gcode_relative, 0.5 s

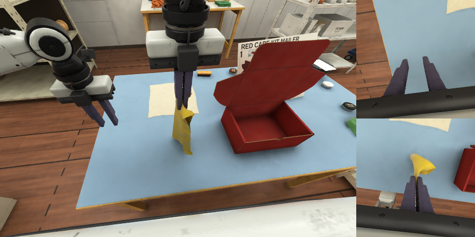R 389 -42 239, 0 0 -100, 3 -100 0, 3. L 438 207 127, 0 0 -100, 4 -100 0, 35. Base. Head -6 52. Camera 145 -7 487, 62 -6 -78, -10 -100 0

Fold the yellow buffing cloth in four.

T1 G91 G1 X3.8 Y-42.8 Z53.5 A0.0 B0.0 C0.0 S1.9
